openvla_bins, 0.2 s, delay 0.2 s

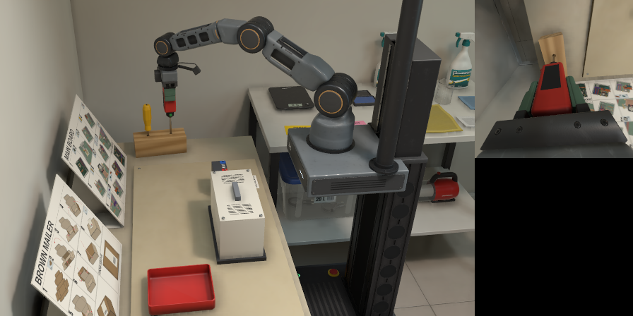R -245 -229 2074, -3 85 52, 23 51 -83, 42. Base. Camera 1920, 2 -85 -52

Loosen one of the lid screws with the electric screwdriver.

140 130 109 129 116 121 87 128 128 128
